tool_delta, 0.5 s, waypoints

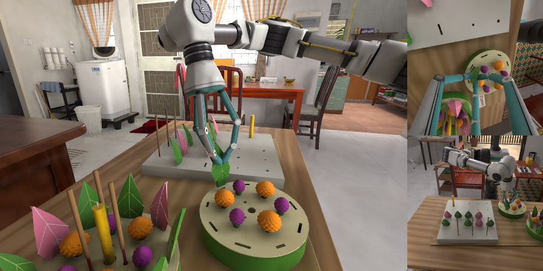R 32 202 392, 19 95 -24, 59 -31 -74, 3, tips 0 -11 198, 5 5 197, -4 4 197. Camera 1105, 0 35 94, 100 0 0

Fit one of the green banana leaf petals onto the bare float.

R498497512502504493535t500532485i480474485m520473485
